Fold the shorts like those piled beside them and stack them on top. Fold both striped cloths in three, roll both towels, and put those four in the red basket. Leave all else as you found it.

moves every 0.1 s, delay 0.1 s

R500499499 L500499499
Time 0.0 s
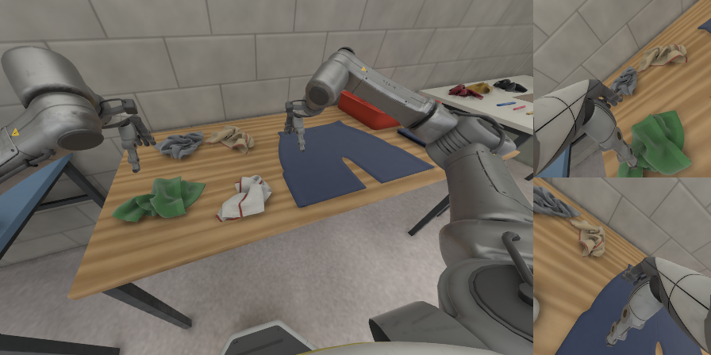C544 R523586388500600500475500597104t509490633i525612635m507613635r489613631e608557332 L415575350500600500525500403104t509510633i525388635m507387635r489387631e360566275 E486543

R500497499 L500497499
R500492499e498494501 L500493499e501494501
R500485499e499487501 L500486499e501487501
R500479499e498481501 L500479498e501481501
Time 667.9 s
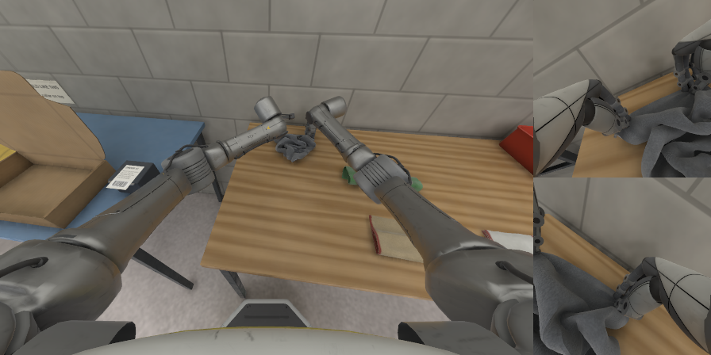C549 R551636439488599502499497600000t517542633i526555635m505555635r489551631e574591325 L510627432514598514502514401000t518451634i525444636m506441635r489449631e449586328 E500549

Rt504532485i494481491 Lt504468483
Rt504532485m500490495 Lt504468483
Rt504532485i494480491 Lt504468483
Rt504532484 Lt504468483
Rt504532484 Lt504468483
Rt504532484i495479490m501489495 Lt504468483
Rt504532484 Lt504468483
Rt504533484i495479490 Lt504468483
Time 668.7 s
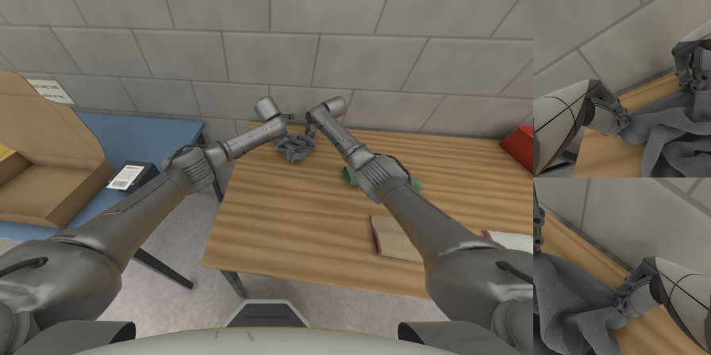C549 R551636439488599502499497600000t517542633i525555636m505555635r489551631e574591325 L510627432514598514502514401000t518451634i525444636m506441635r489449631e449586328 E500549

Rt504533484 Lt504468483
Rt504533484 Lt504468483
Rt504533484i495479490 Lt504468483
Rt504533484 Lt504468483
R500500496500500500500t504533484 L499498498t504468483
R500494495502500501500t504533484 L499496498t504468483e499496501
R500489494503500501500t504533484 L498494497501500500500t504468483e497497502
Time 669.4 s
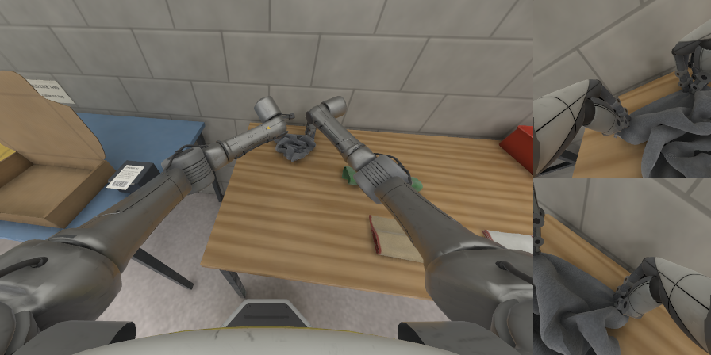C549 R551636439488599502499497600000t517542634i525555636m507555635r489551631e574592325 L510627432514598514502514401000t518451634i525444636m506441635r489449631e449586328 E500549

R500484493504501501500t504533484m499488494 L498492496t504468483e497497501
R500482493504501501500t504533484 L498493495t504468483
R499483494504500501500t504533484i495479490 L498493496501500500500t504468483
R500482492505500500500t504534484 L498491496502501500500t504468483
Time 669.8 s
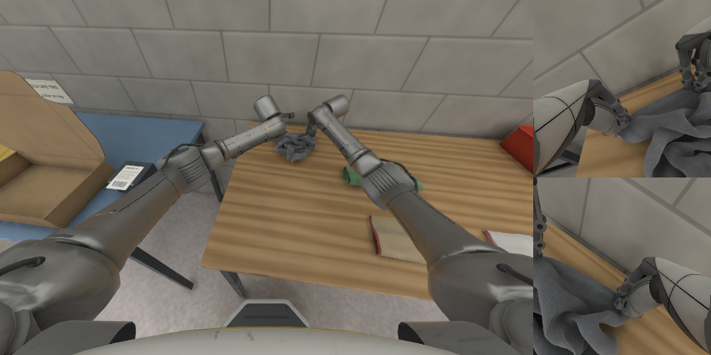C549 R551631436487599508500492600000t517542634i525554636m509555636r489551631e579595322 L509625430514598515502515401000t518451634i525444636m506441635r489449631e446586328 E500549

R500480488505501500500t504534484i494479490m496488494 L497487494503502500500t504468483
R501478485505502500500t504534484 L498483493503502500500t504468483
R500477484505502500500t504534483 L498482492503503500500t504468483
R500478484505502500500t504532484m500485493 L498482493503503499500t504468483
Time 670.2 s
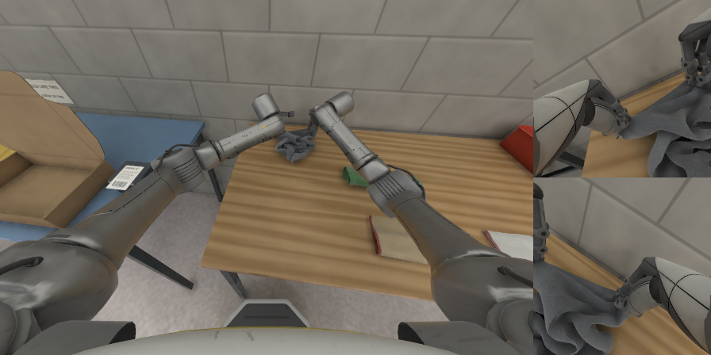C549 R552623433487598515501485599000t518545633i525550634m506557637r489551631e584599318 L509621429514597518500519402000t518451634i525444636m506441635r489449631e442586328 E500549

R500479485505502500500t504531484e512505493 L497483493503503499500t504468483
R500479485505502500500t504531484 L497483493504502500500t504468483
R501479485505502500500t504532484 L498484493504502500500t504468483
R500484489504501501500t504532483i493481490m496485492 L499487494t504468483
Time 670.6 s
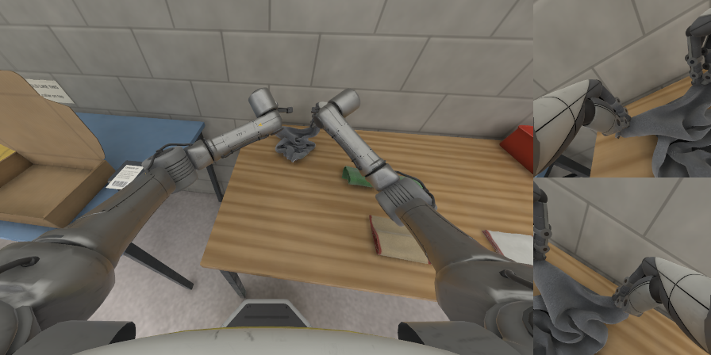C549 R552614427487597523505477597000t518546633i526551635m510556637r489551631e590602314 L508613427515596523497523403000t518451634i525444636m506441635r489449631e437586328 E500549

R500492495t504532483 L498493497501501500500t504468483
Rt504532484 L499498499t504468483
Rt504532484m498484492 Lt504468483
Rt504532484 Lt504468483
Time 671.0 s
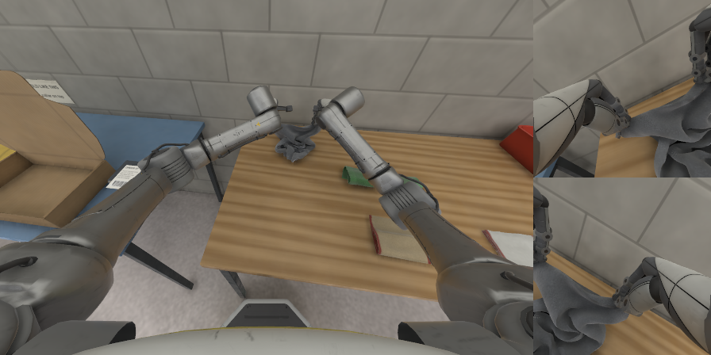C549 R553610425487595527506474596000t518546633i526552635m507557637r489551631e592603313 L508610426515596525495526404000t518451634i525444636m506441635r489449631e435586328 E500549

R499499498t504532483 Lt504468483
Rt504531484 Lt504468483
R499499497t504531484 L500498498t504468483
Rt504531484 Lt504468483
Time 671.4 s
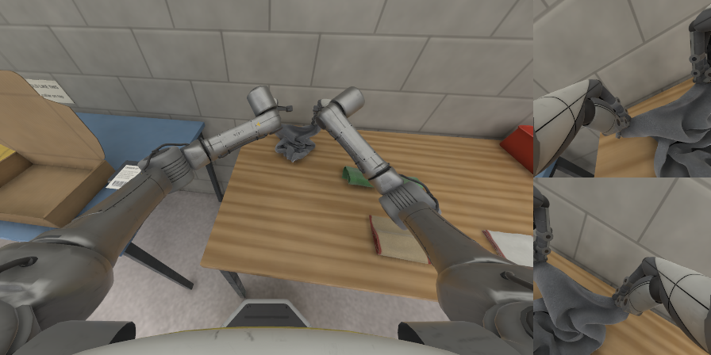C549 R553611425487596526506474596000t518547633i526552635m504555637r489551631e592603312 L508610426515596525495526403000t518451634i525444636m506441635r489449631e435586328 E500549

Rt504531484 L500499499t504468483
Rt504531484 Lt504468483
Rt504531484 Lt504468483
R499495498t504531484 L499495498t504468483
R499486495501501499500t504530484 L498486496501501499500t504468483
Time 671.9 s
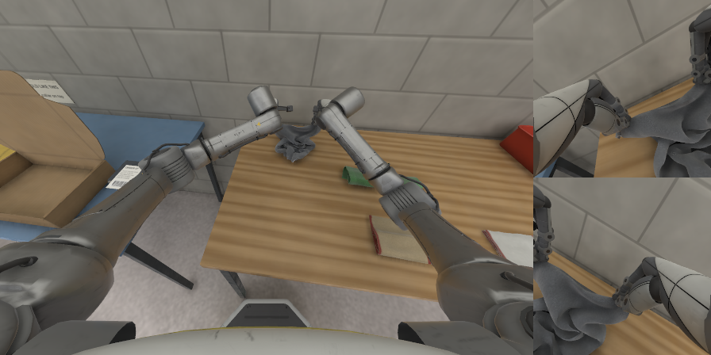C549 R552611424487596526506474596000t518547633i526553635m504555637r489551631e592604312 L508610426515596525495526403000t518451634i525444636m506441635r489449631e435586328 E500549

R498477493502502499500t504530484 L498477494502502499500t504468483e494490504
R498472491502502500500t504531484 L498473493502502500500t504468483
R498472491502502500500t504531484 L498473493502502500500t504468483
R499473492502503500500t504530484 L499473493502502500500t504468483
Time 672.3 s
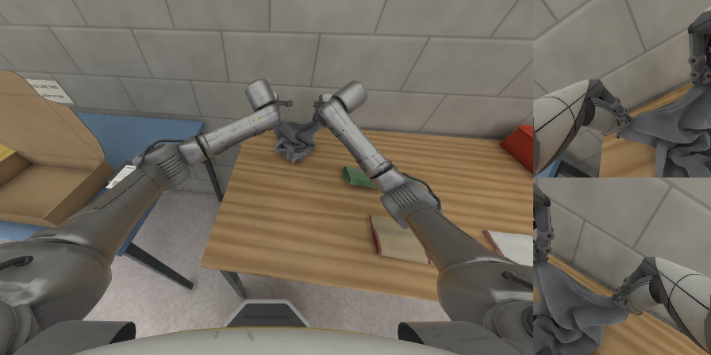C549 R552603422488595529507472596000t518547633i526553635m504555637r489551631e593602313 L508603424516595526494528404000t518451634i525444636m506441635r489449631e432583329 E500549

R499473492t504530484 L498473494t504468483
R499473492502502500500t504530484 L498473494502501500500t504468483
R499473492502502500500t504530484 L498473493502502499500t504468483
R499472492502503499500t504530484 L499473493502502499500t504468483
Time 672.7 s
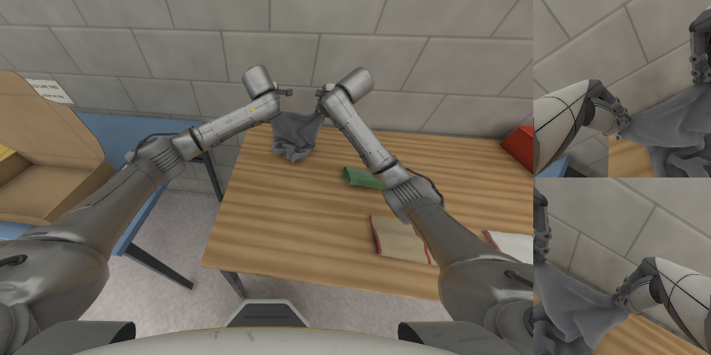C549 R552592420489594531511470595000t518547633i526553635m504555637r489551631e593600314 L507592422517594529492530405000t518451634i525444636m506441635r489449631e430579330 E500549

R499472492502502499500t504530484 L498472493502502500500t504468483e496487503
R499473491502502500500t504530484 L498473493502502500500t504468483e495484504
R499473491502502500500t504530484 L498473494t504468483e497486503
R499473492t504530484 L499473494502501499500t504468483e499488503
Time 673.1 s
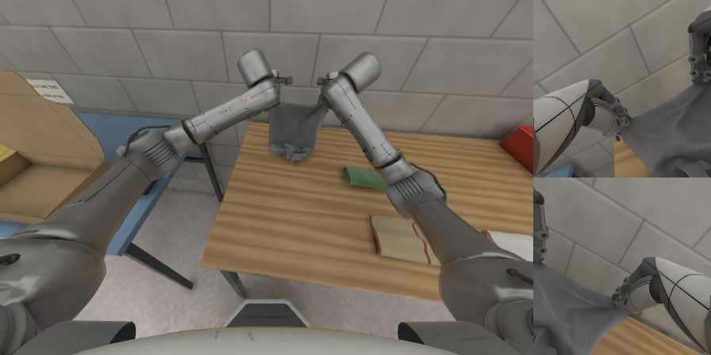C549 R552582417490593535514467593000t518547633i526553635m504555637r489551631e593596316 L507581420518593531489533406000t518451634i525444636m506441635r489449631e427575331 E500549

R499474492501501499500t504530484 L498473494t504468483
R499474492502500500500t504530484 L498475493502500500500t504468483
R499474491502500500500t504530484 L499474493t504468483
R499474491t504530484 L499474493502500500500t504468483
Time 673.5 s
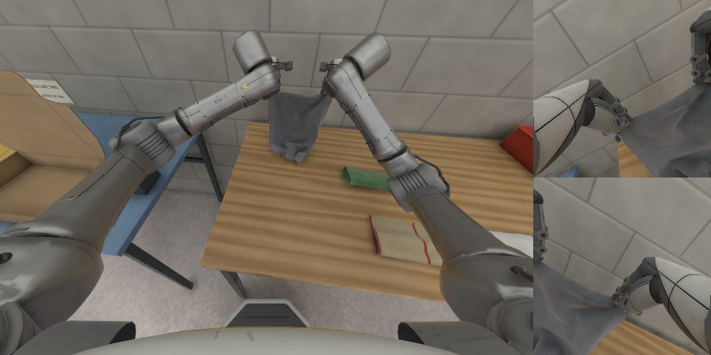C549 R552571414491592537515464592000t518547633i526553635m504555637r489551631e593592318 L507571418519592533489535407000t518451634i525444636m506441635r489449631e426570332 E500549

R498474491501500499500t504530484 L499474494t504468483
R498474491502500499500t504530484e501486506 L498474494502499500500t504468483
R499473492t504530484e502486505 L498474494502499499500t504468483
R500474492502501500500t504530484e499486506 L498474493t504468483
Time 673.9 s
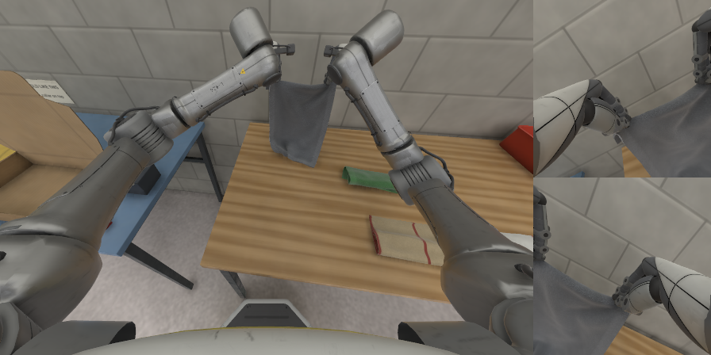C549 R552561411491592539515462591000t518547633i526553635m504555637r489551631e594587321 L507560416519592535489538408000t518451634i525444636m506441635r489449631e426565333 E500549

R499474492t504530484e498486506 L499473493502500500500t504468483
R498474491502500500500t504530484 L499474493502500500500t504468483
R499474491502500500500t504530484 L498475494502500500500t504468483
R499474491t504530484 L498474494t504468483
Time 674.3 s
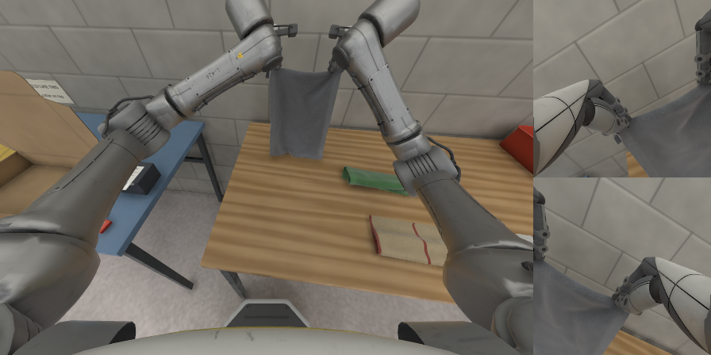C549 R552550408491591542515460590000t518547633i526553635m504555637r489551631e594581323 L506550414519591538490540409000t518451634i525444636m506441635r489449631e426560334 E500549

R499477492501500500500t504530484 L499477494501500500500t504468483
R499485495t504530484 L499486495t504468483
Rt504530484 Lt504468483
Rt504530484 Lt504468483
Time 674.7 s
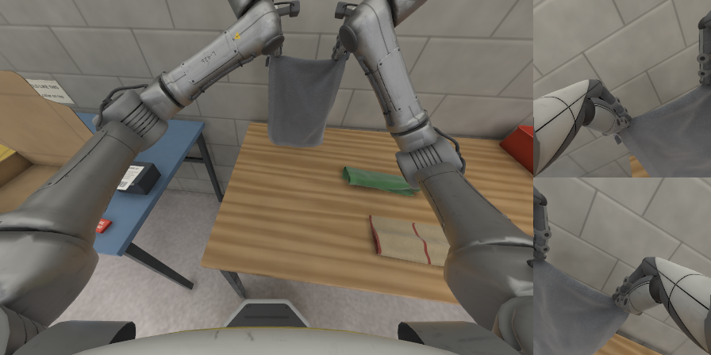C549 R552542406491590543515458590000t518547633i526553635m504555637r489551631e593576325 L506542412519590539490541410000t518451634i525444636m506441635r489449631e427555334 E500549

Rt504530484 Lt504468483
Rt504530484 L499499499t504468483
Rt504530484 L499499498501500499500t504468483
Rt504530484 Lt504468483
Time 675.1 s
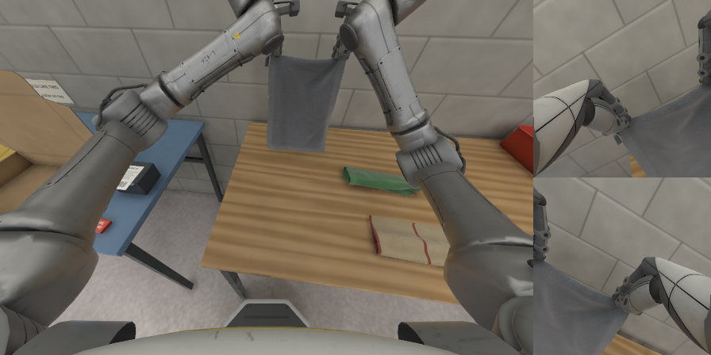C549 R552542406491590543515459590000t518547633i526553635m504555637r489551631e593576325 L506542412519590539490541410000t518451634i525444636m506441635r489449631e427555334 E500549

Rt504530484 L499499499t504468483
Rt504530484 Lt504468483
Rt504530484 Lt504468483
Rt504530484 Lt504468483
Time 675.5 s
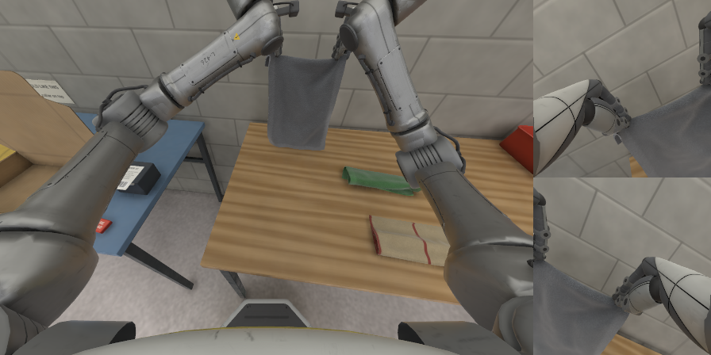C549 R552542406491590543515459590000t518547633i526553635m504555637r489551631e593576325 L506542412520590540490542410000t518451634i525444636m506441635r489449631e427555334 E500549

Rt504530484 Lt504468483
Rt504530484 Lt504468483
Rt504530484 Lt504468483
Rt504530484 Lt504468483
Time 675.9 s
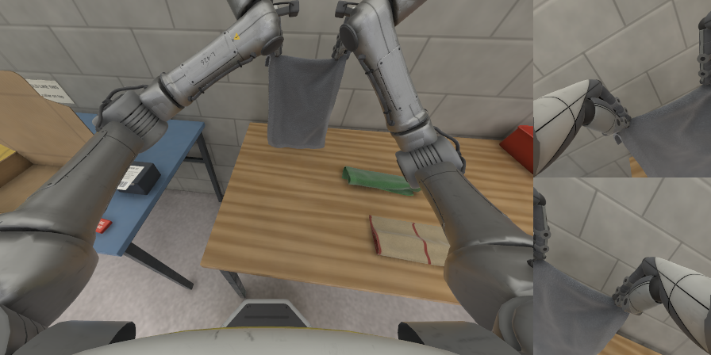C549 R552542406491590543515459590000t518547633i526553635m504555637r489551631e593576325 L506542412520590540490542410000t518451634i525444636m506441635r489449631e427555334 E500549

Rt504530484 Lt504468483
Rt504530484 Lt504468483
Rt504530484 Lt504468483
Rt504530484 Lt504468483
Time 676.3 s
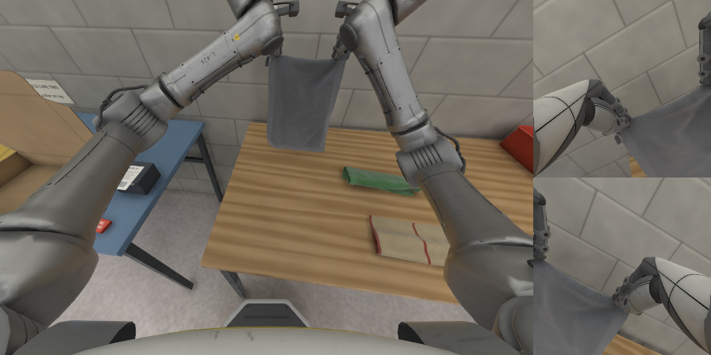C549 R552542406491590543515459590000t518547633i526553635m504555637r489551631e593576325 L506542412520590540490542410000t518451634i525444636m506441635r489449631e427555334 E500549

Rt504530484 Lt504468483
Rt504530484 Lt504468483
Rt504530484 Lt504468483
Rt504530484 Lt504468483
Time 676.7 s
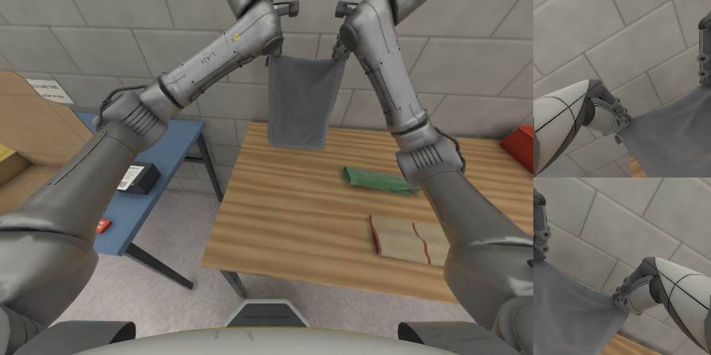C549 R552542406491590543515459590000t518547633i526553635m504555637r489551631e593576325 L506542412520590540490542410000t518451634i525444636m506441635r489449631e427555334 E500549

Rt504530484 Lt504468483
Rt504530484 Lt504468483
Rt504530484 Lt504468483
Rt504530484 Lt504468483
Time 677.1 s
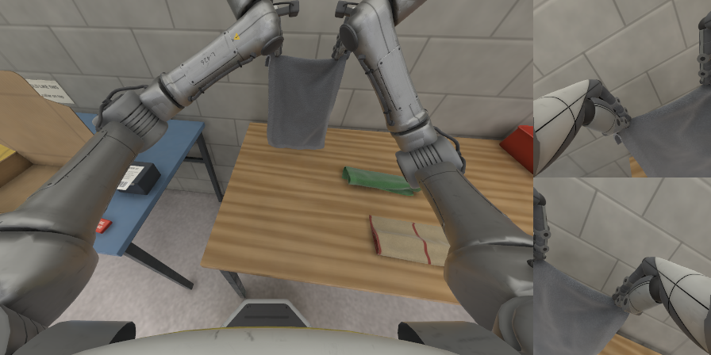C549 R552542406491590543515459590000t518547633i526553635m504555637r489551631e593576325 L506542412520590540490542410000t518451634i525444636m506441635r489449631e427555334 E500549

Rt504530484 Lt504468483
Rt504530484 Lt504468483
Rt504530484 Lt504468483
Rt504530484 Lt504468483
